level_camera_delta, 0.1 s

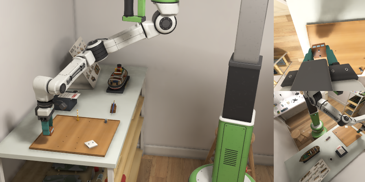R -400 765 1340, 0 100 0, 5 0 100, 43. Base. Camera 1692, 1 39 92, 100 -2 0

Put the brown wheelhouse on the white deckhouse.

R505446514500500500497 B500500500
